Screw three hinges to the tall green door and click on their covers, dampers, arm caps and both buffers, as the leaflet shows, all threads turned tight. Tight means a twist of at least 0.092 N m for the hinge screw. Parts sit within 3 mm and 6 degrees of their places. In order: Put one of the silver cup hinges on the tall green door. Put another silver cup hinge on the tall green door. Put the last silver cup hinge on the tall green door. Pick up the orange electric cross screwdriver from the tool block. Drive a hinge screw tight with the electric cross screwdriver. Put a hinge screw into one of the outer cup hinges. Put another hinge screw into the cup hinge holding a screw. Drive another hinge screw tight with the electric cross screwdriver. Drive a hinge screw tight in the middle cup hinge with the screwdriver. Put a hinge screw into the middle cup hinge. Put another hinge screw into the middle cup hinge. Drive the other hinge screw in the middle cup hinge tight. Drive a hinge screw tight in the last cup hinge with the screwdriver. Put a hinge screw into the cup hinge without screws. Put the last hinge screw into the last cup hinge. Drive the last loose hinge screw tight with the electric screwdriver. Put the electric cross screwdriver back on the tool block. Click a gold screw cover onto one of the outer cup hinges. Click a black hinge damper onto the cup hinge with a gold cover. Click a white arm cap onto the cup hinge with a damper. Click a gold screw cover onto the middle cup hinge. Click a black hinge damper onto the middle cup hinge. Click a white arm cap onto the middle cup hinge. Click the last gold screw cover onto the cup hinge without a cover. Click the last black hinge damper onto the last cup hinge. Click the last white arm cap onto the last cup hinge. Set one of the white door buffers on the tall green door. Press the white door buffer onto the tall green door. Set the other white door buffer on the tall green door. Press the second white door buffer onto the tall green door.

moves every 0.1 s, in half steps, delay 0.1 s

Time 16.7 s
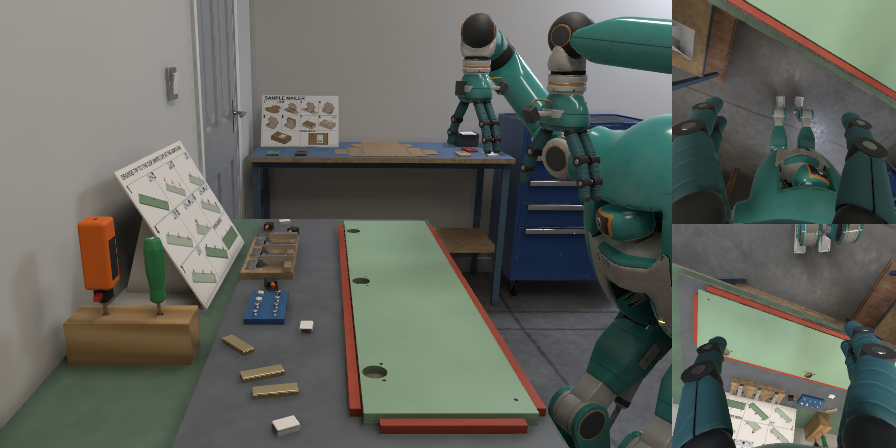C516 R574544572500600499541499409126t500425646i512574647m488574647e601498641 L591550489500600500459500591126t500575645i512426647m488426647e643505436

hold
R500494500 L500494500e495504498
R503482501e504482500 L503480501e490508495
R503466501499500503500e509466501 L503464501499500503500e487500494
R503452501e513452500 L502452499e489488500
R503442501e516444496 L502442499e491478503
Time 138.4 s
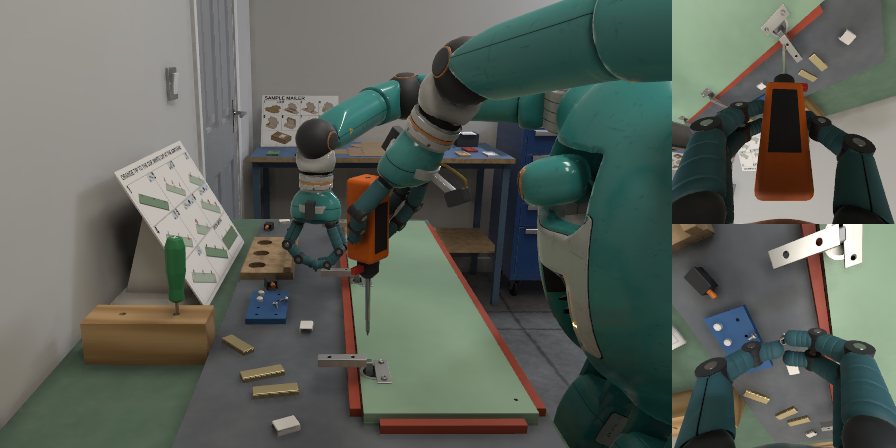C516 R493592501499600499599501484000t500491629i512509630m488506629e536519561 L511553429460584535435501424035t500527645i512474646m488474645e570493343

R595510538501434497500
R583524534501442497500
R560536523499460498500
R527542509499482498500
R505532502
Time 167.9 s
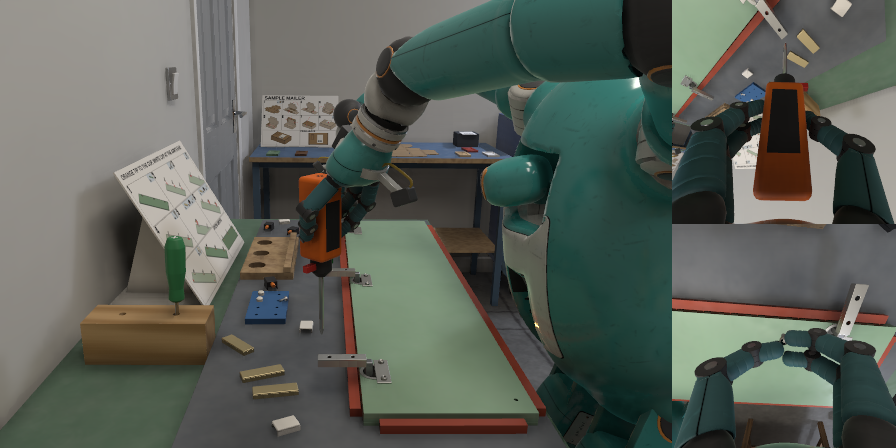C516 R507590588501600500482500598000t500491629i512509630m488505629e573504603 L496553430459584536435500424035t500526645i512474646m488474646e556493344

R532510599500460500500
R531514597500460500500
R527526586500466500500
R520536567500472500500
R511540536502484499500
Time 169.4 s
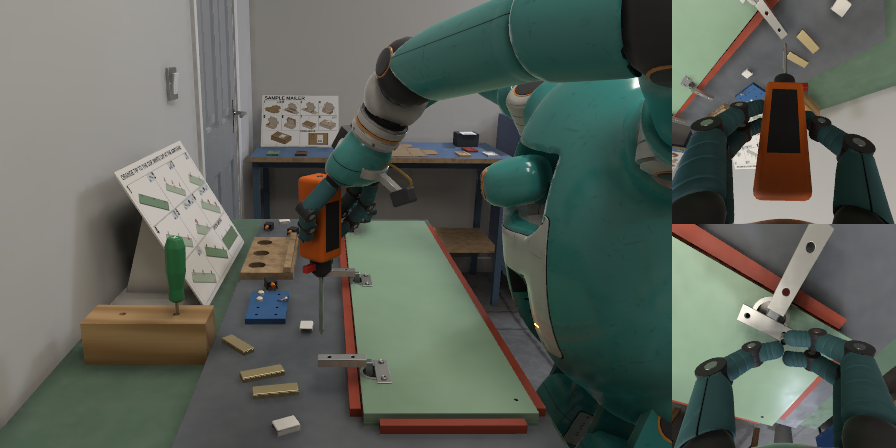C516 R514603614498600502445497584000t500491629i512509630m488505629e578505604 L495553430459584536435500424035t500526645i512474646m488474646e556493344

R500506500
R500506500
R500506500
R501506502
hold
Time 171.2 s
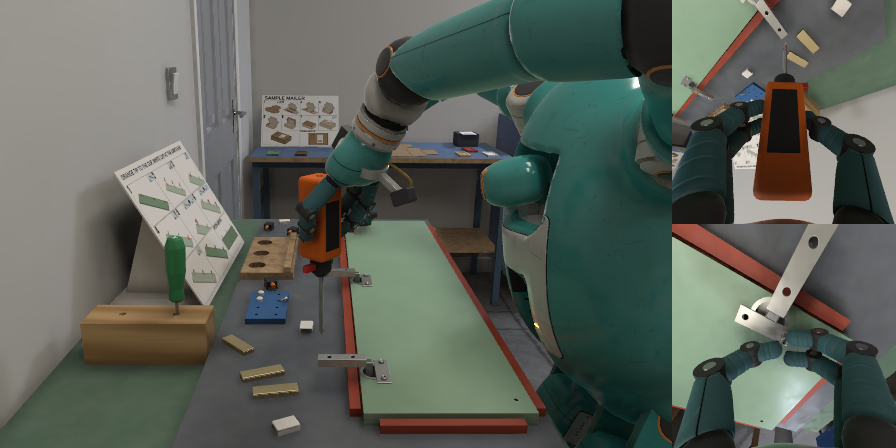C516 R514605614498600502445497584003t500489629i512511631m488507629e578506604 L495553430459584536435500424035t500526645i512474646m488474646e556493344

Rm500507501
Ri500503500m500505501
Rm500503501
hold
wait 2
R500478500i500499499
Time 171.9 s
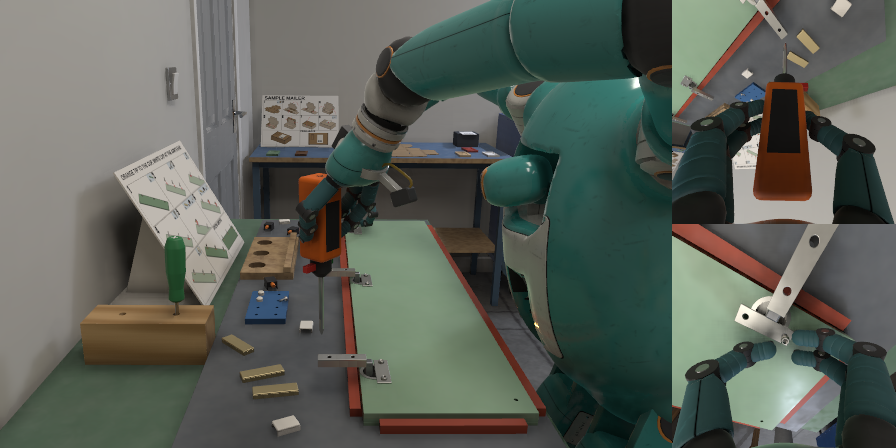C516 R514605614498600502445497584015t500484629i512516631m488515630e578506604 L496553430459584536435500424035t500526645i512474646m488474646e556493344

R499456498
R494436485500502500500i500499500
R490430467499504498500
R482442439499506498500
R474462412500510500500
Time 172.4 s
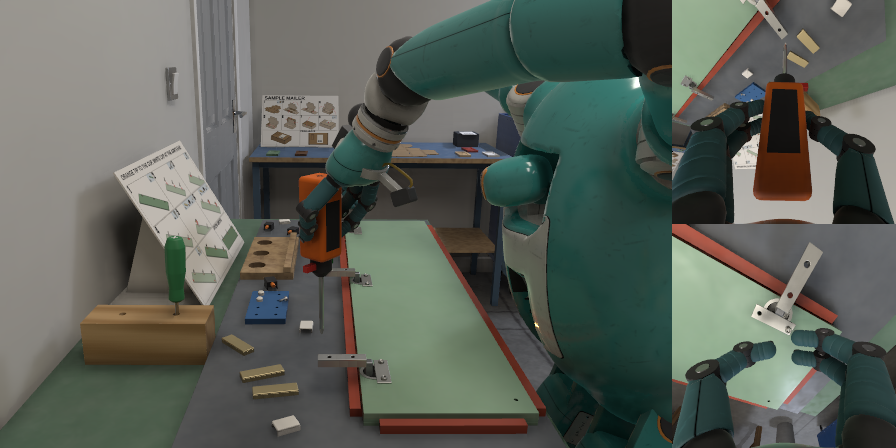C516 R513592611498600502447497585014t500483629i512515631m488515630e582502604 L496553430459584536435500424035t500526645i512474646m488474646e556493344

R469476398500512500500e469498492
R468484397499510498500
R468488397499510498500
R472496395499512498500
R468496395498512501500
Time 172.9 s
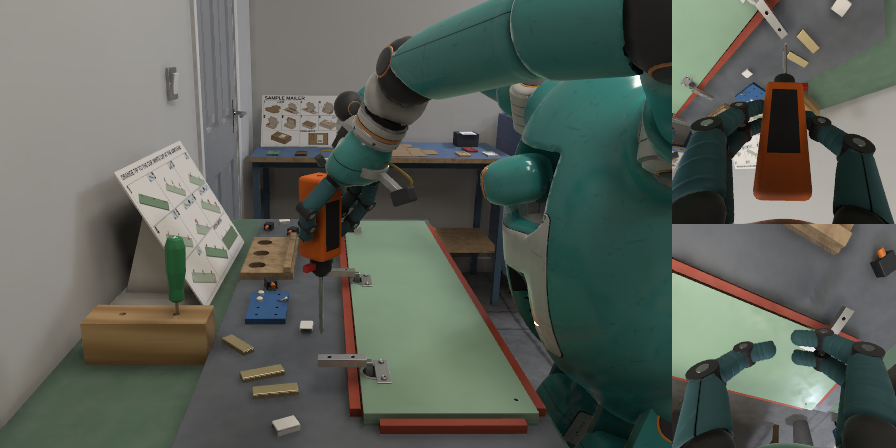C516 R505585584499600502455498589014t500483629i512515631m488515630e573502602 L496553430459584536435500424035t500526645i512474646m488474646e556493344

R468498397498510501500
R470500396499510498500e432512472
R470502396499512498500e427508463
R468504397498512501500
R468506397498512501500
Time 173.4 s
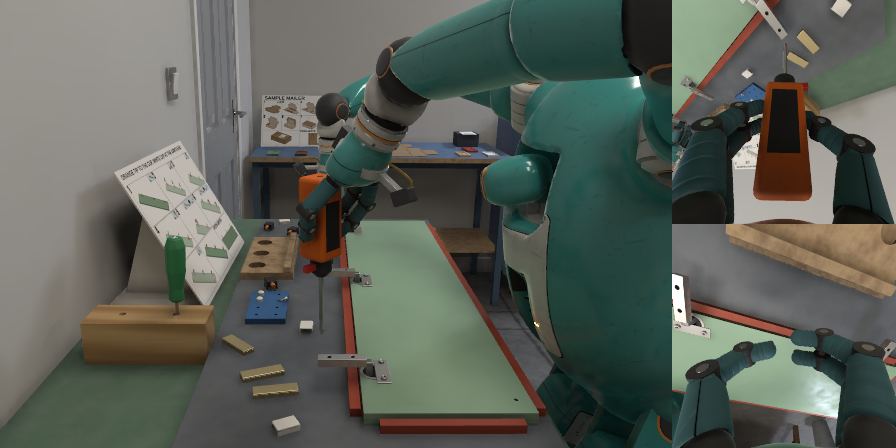C516 R496585555500600502465498594014t500483629i512515631m488515630e555506595 L496553430459584536435500424035t500526645i512474646m488474646e556493344

R470510396500510500500
R468512397500510500500
R468512397498512501500
R469516398498512501500e438514429
R471522398498510501500
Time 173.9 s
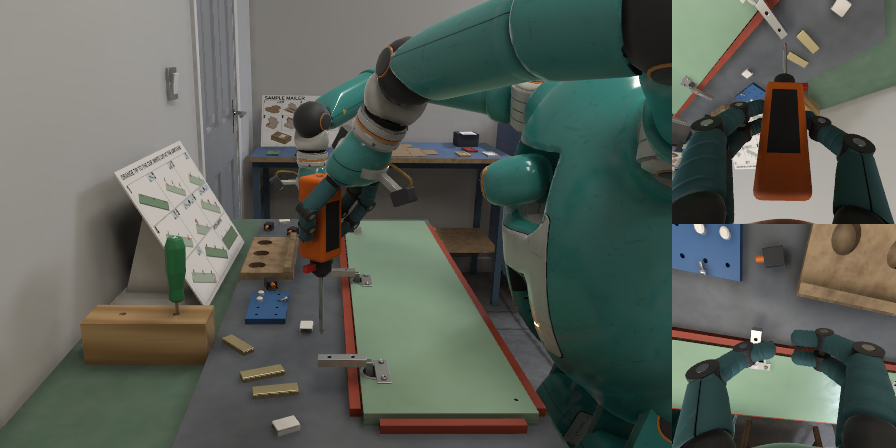C516 R487588527500600501475499597014t500483629i512515631m488515630e535511580 L495553430459584536435500424035t500526645i512474646m488474646e556493344

R472528400498510501500
R473540410500510500500
R476546424500508500500
R487548452
R496542482499502503500
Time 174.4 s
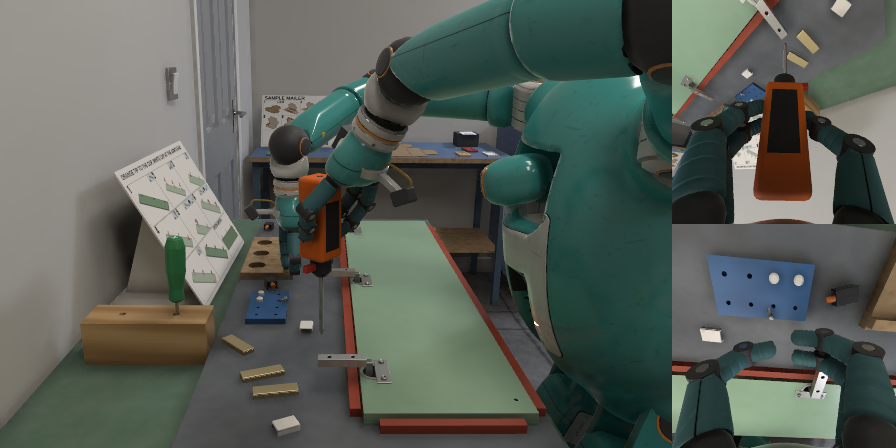C516 R479597501501600501485500599014t500483629i512515631m488515630e521519559 L495553430459584536435500424035t500526645i512474646m488474646e556493344

R499524498
hold
R500500500
hold
R500502500500502500500
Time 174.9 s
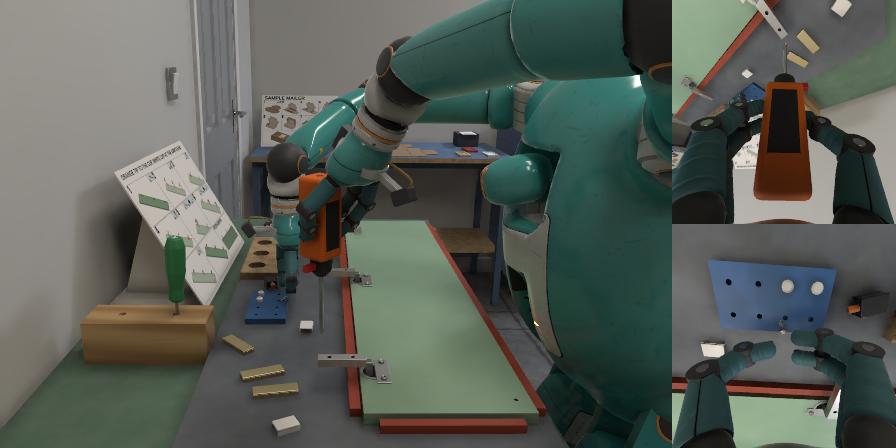C516 R478603499500600500486500599014t500483629i512515631m488515630e520522557 L496553430459584536435500424035t500526645i512474646m488474646e556493344

R499512498500510500500
R500522496500518500500
R500522496500514500500
R500518500500506500500
R501514502
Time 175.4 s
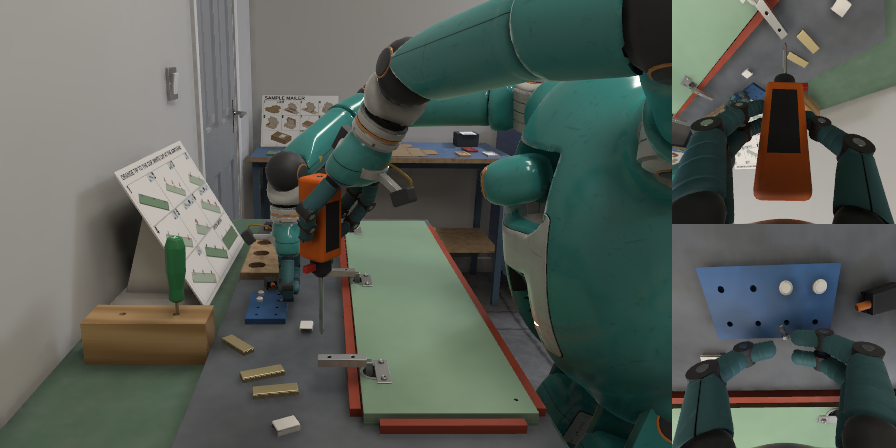C516 R478607498500600500495500600014t500483629i512515631m488515630e519524555 L495553430459584536435500424035t500526645i512474646m488474646e556493344

R500510500
hold
hold
Rt500504500i500496500m500496500
Rt500505500i500495500m500495500
Ri500495500
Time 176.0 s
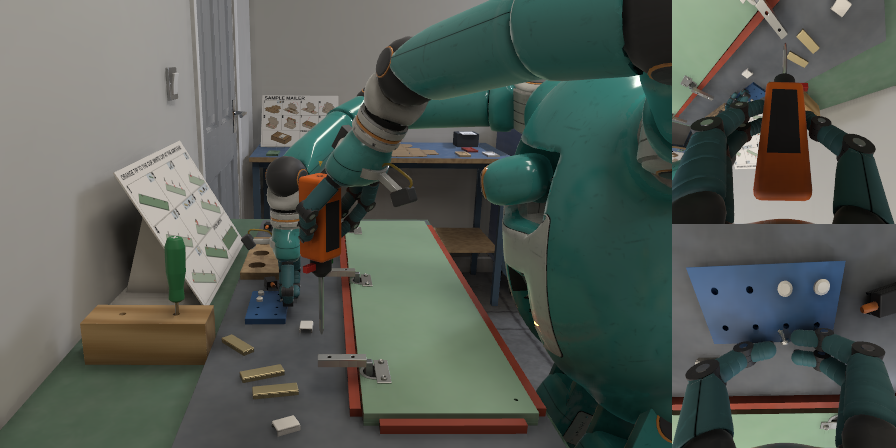C516 R478609498500600500495500600013t500484629i512514631m488515630e519526555 L495553430459584536435500424035t500526645i512474646m488474646e556493344

Rt500504500i500495500m500495500
Rt500503500i500495500m500495500
Rt500503500i500495500m500495500
Rt500499500i500499499m500500499
Rt500501498i500499498m500500499
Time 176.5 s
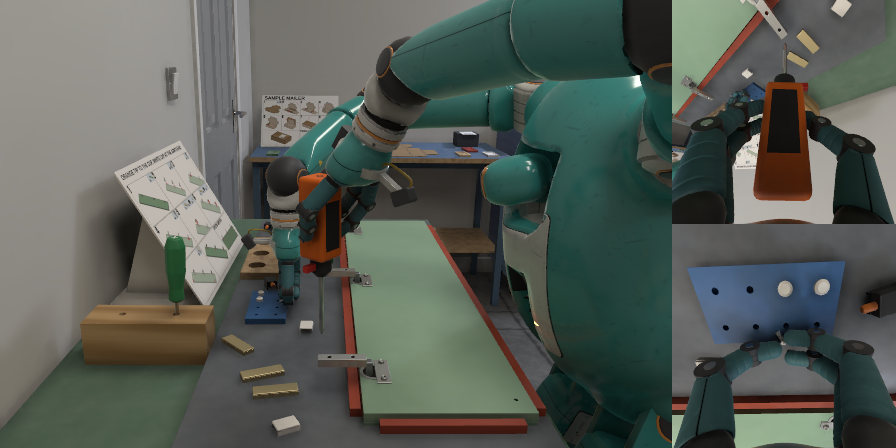C516 R478608498500600500495500600001t500490630i512508631m488507631e519525555 L496553430459584536435500424035t500526645i512474646m488474646e556493344

Rt500503497i500497497m500499498
Ri500497498
Rt500504498i500496498m500498499
hold
hold
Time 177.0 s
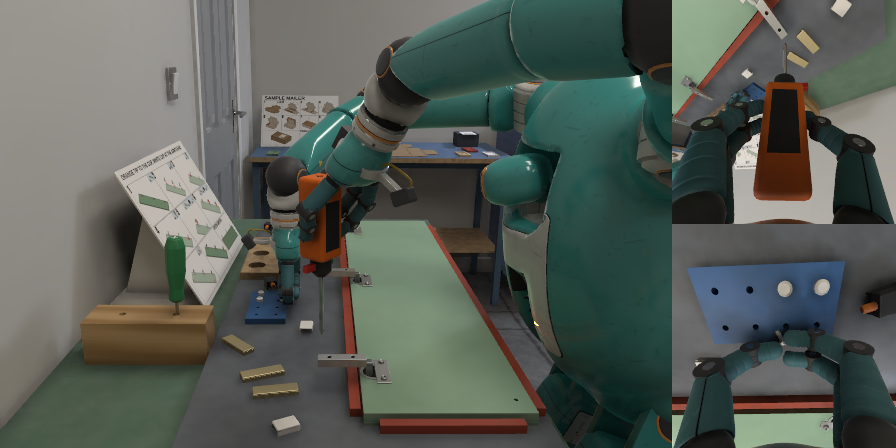C516 R478609498500600500495500600000t500490628i512508630m488506629e519526555 L495553430459584536435500424035t500526645i512474646m488474646e556493344

R502492499t500503499m500499500
R502480499i500495498
R500468500
R501462502
R501462502
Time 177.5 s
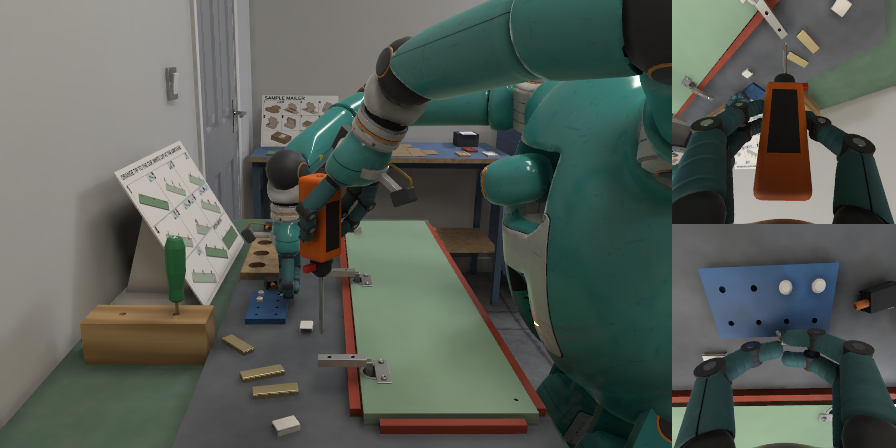C516 R478605498500600500496500600000t500490629i512508631m488505628e519523556 L495553430459584536435500424035t500526645i512474646m488474646e556493344

R500466500
R500478500 Li500526490m500526489
hold
hold
hold
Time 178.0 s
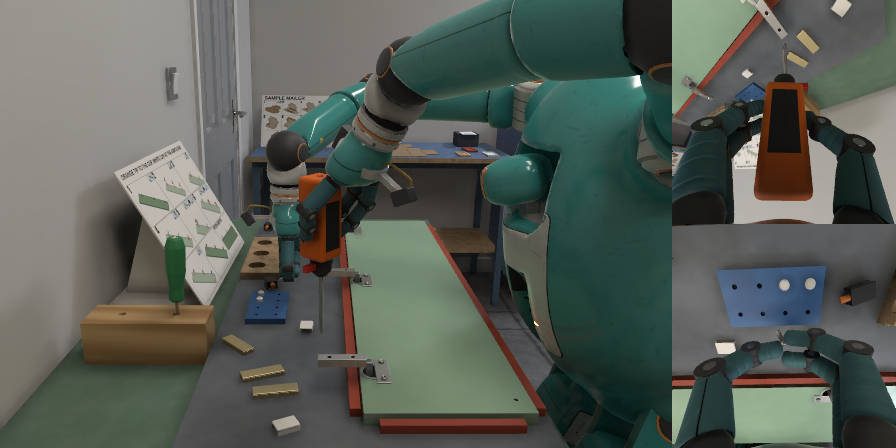C516 R478598498500600500495500600000t500490629i512508631m488504628e520520557 L496553430459584536435500424035t500527645i512474646m488474646e556493344

hold
R498494494500486500500 L502498482500494500500
R494490489500468500500 L503498463500488500500
R493490486500456500500e493492488 L503498439500484500500
R492494484500450500500e493494486 L505498421500480500500
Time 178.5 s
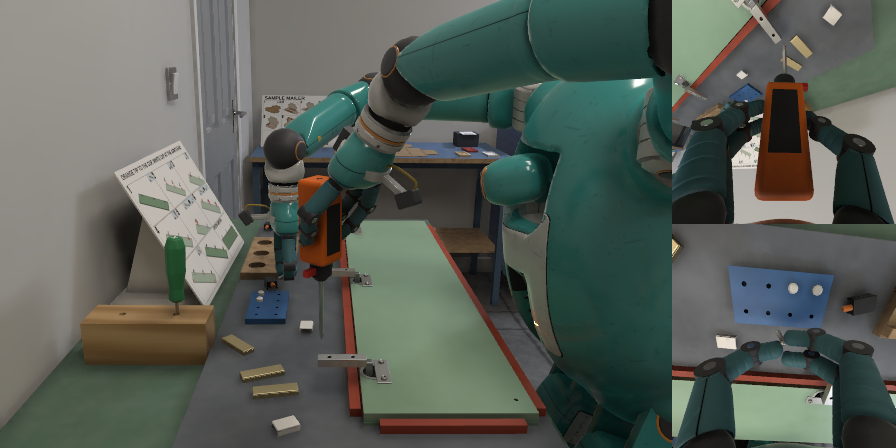C516 R477596496500600500480500598000t500490629i512508631m488504628e519519556 L496553425457584533439500421035t500527645i512474646m488474646e559493342

R492498484500448500500e494500483 L506500411500476500500
R491496482500446500500 L506498406500474500500
R492498484500446500500 L505498404500472500500
R492502484500446500500 L505500404500472500500
R490502484500448500500 L506498411500476500500
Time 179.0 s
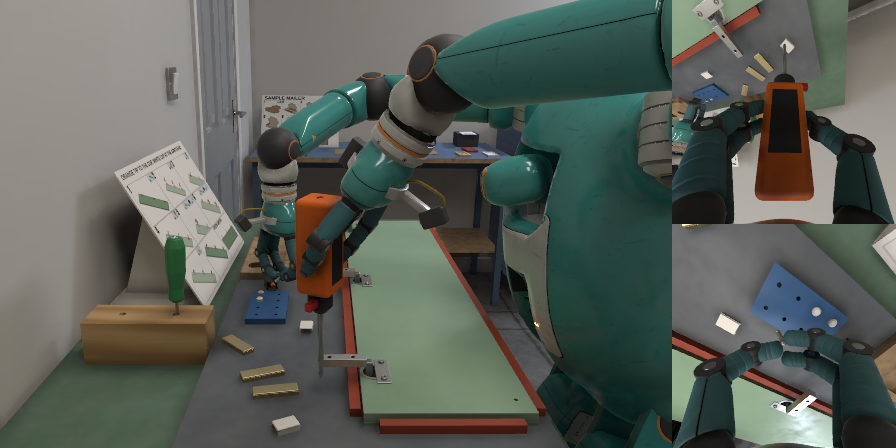C516 R475596492500600500435500576000t500490629i512508631m488504628e517519551 L496553399450584522460501408035t500527645i512474646m488474646e577495334

R492502484500446500500 L505498420499478498500
R492502484498446501500 L503498439499482498500
R492504484500448500500 L502498459500488500500
R493508486503454501500 L501498480498494501500
R493508488505462502500 L502498493
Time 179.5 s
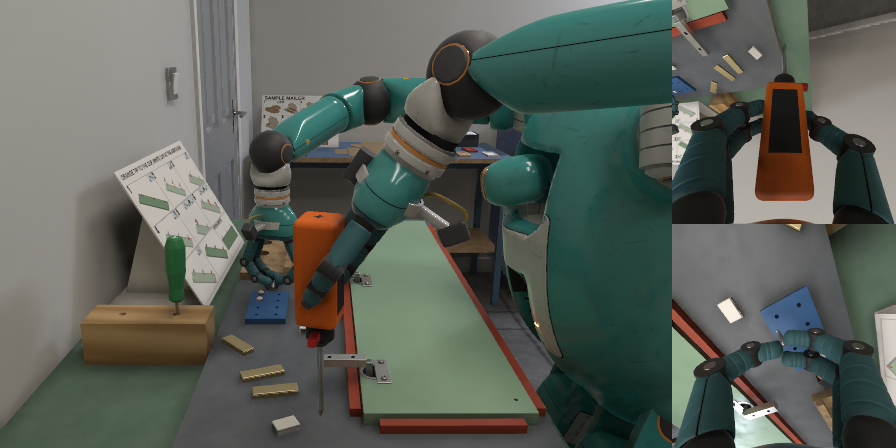C516 R472597487500600501406500535000t500490629i512508631m488504628e516521546 L497553382448584514475501403035t500527645i512474646m488475646e589496331

R497504492513476506500
R500502496523492511500
R501502497528498511500
R501502497528498511500
R501500497526498512500
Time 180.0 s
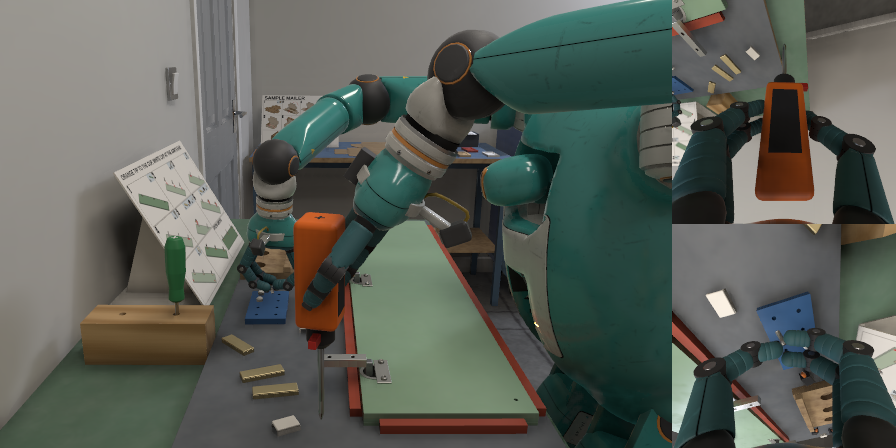C516 R472598486493598518403489519000t500490629i512508631m488504628e514520538 L497553381447584513475500403035t500527645i512474646m488475646e589496331

R501500497526496512500
R501502497528494511500
R501502497528494511500
R501502497525494510500
R503502497525494510500
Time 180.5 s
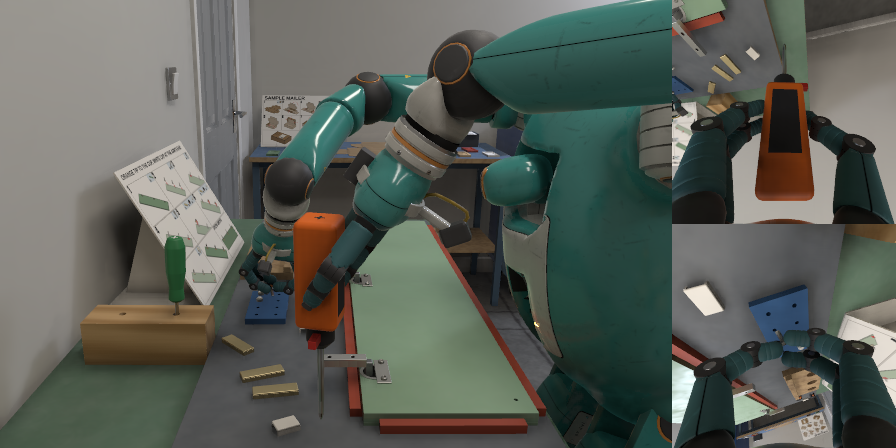C516 R472598486481589541404475510000t500490629i512508631m488504628e514519526 L497553381447584513475500403035t500527645i512474646m488475646e589496331

R501502497527494509500
R501502497527492509500
R501504497525490510500
R502504499525490510500
R502502499527490509500i500494497
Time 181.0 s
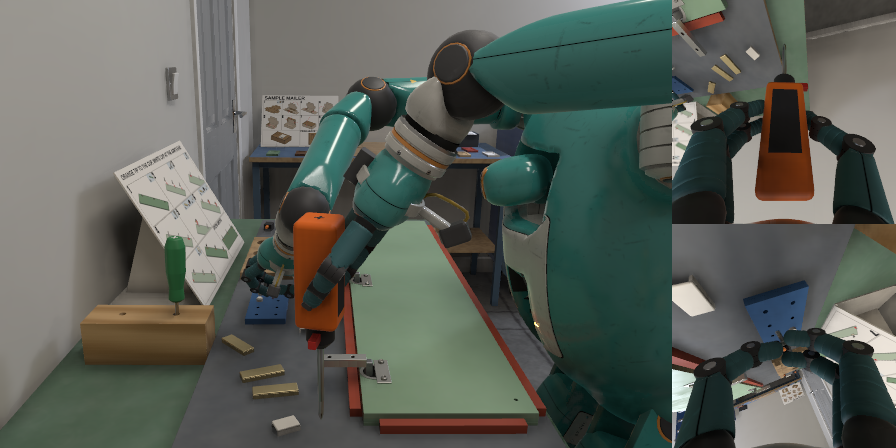C516 R472598486470575560406466496000t500490629i512508631m488504628e515520513 L497553381447584513475500403035t500527645i512474646m488475646e589496331

R502502499526490507500
R501502497526490507500
R502504499524490508500
R502512499519490506500
R502518499514492503500
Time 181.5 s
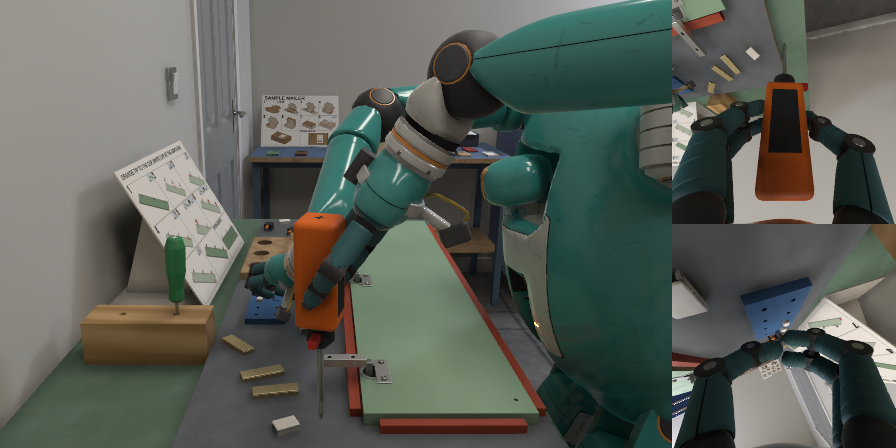C516 R472599486460556572410462479000t500490629i512508631m488504628e517524503 L497553381447584513475500403035t500527645i512474646m488475646e589496331

R502522499
R500520500
R498512501500500500500
hold
hold
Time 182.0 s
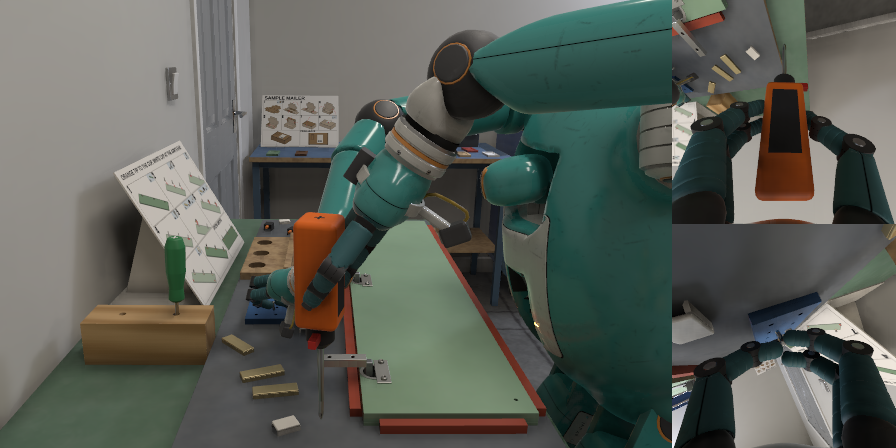C516 R472603486457552574411463475000t500490629i512508631m488504628e519529499 L497553381447584513475500403035t500527645i512474646m488475646e589496331

hold
R503502501
R505506502
hold
R502504499
hold
Lt500468486i500525491m500525490
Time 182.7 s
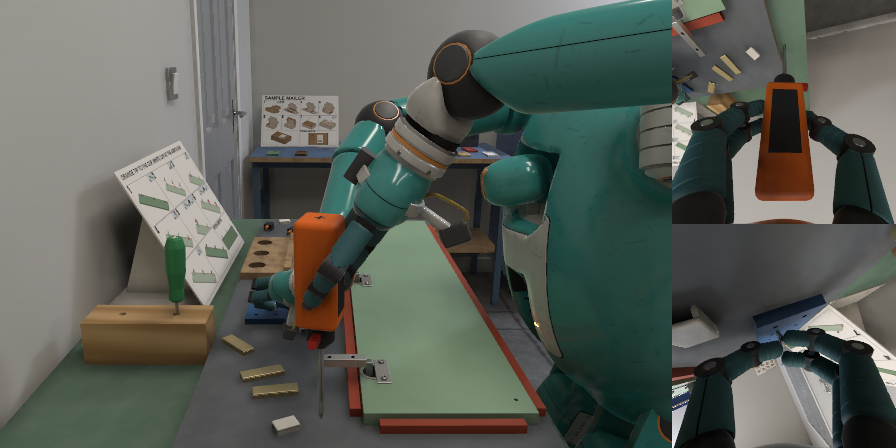C516 R472604486457553574411463475000t500490629i512508631m488504628e519530500 L497553381447584513475500403035t500527645i512474646m488475646e589496331

R500502500
hold
R502504499
hold
R500502500
